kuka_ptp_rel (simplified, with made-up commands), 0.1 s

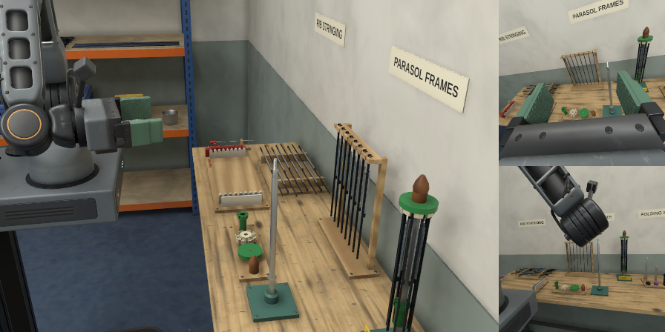R joints 85 9 136 86 92 39, 272 -275 393, 98 17 -1, 17 -98 -7, 94. Torso joints 523. Camera 296 -1070 654, 17 90 -41, 98 -18 0

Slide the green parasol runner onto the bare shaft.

PTP_REL {A1 -3.49, A2 2.26, A3 0.82, A4 2.44, A5 -1.27, A6 -3.67}
